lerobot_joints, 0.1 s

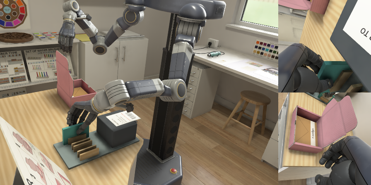R joints 55 47 -33 101 70 -112 -45, 440 -285 1013, 6 -3 -100, 48 87 0, 21, tips 15 29 124, 21 65 125, 4 65 125, -12 65 122, -27 68 109. L joints 31 50 -30 54 67 -83 -114, 632 236 878, 49 -6 -87, 13 99 0, 6, tips 15 -36 125, 22 -57 126, 4 -56 126, -13 -54 122, -28 -52 109. Torso joints 585. Base. Camera 933 900 1389, -59 -68 -43, -78 61 10
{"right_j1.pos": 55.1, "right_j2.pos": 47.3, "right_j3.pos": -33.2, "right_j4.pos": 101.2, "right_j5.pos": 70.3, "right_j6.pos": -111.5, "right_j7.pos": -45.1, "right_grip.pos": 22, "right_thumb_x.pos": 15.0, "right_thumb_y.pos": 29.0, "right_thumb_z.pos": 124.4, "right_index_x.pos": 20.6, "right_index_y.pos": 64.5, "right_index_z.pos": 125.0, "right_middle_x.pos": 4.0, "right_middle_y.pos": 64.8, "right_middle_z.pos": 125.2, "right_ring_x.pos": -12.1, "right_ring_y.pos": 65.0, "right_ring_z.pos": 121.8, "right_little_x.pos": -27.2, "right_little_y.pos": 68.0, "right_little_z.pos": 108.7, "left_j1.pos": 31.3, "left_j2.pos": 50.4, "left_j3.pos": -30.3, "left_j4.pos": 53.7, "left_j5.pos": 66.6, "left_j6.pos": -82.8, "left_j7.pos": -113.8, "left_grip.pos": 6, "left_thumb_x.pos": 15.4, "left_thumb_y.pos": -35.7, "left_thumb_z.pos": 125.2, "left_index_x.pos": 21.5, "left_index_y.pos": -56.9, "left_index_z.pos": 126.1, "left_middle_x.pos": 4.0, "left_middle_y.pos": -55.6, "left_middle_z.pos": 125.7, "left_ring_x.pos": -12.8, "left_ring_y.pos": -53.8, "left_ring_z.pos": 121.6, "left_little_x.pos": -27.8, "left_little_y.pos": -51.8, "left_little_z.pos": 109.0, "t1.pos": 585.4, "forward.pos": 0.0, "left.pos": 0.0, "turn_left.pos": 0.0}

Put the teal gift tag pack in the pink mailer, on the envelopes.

{"right_j1.pos": 55.1, "right_j2.pos": 47.3, "right_j3.pos": -33.2, "right_j4.pos": 101.2, "right_j5.pos": 70.3, "right_j6.pos": -111.5, "right_j7.pos": -45.1, "right_grip.pos": 21, "right_thumb_x.pos": 15.2, "right_thumb_y.pos": 29.2, "right_thumb_z.pos": 124.6, "right_index_x.pos": 20.6, "right_index_y.pos": 64.5, "right_index_z.pos": 125.0, "right_middle_x.pos": 4.0, "right_middle_y.pos": 64.8, "right_middle_z.pos": 125.3, "right_ring_x.pos": -12.1, "right_ring_y.pos": 64.9, "right_ring_z.pos": 121.8, "right_little_x.pos": -27.2, "right_little_y.pos": 67.8, "right_little_z.pos": 108.7, "left_j1.pos": 31.2, "left_j2.pos": 50.4, "left_j3.pos": -30.3, "left_j4.pos": 53.6, "left_j5.pos": 66.6, "left_j6.pos": -82.7, "left_j7.pos": -113.9, "left_grip.pos": 0, "left_thumb_x.pos": 17.3, "left_thumb_y.pos": -60.1, "left_thumb_z.pos": 115.3, "left_index_x.pos": 20.4, "left_index_y.pos": -43.9, "left_index_z.pos": 121.0, "left_middle_x.pos": 4.8, "left_middle_y.pos": -49.5, "left_middle_z.pos": 122.9, "left_ring_x.pos": -11.8, "left_ring_y.pos": -50.6, "left_ring_z.pos": 120.6, "left_little_x.pos": -27.6, "left_little_y.pos": -52.0, "left_little_z.pos": 109.2, "t1.pos": 585.4, "forward.pos": 0.0, "left.pos": 0.0, "turn_left.pos": 0.0}
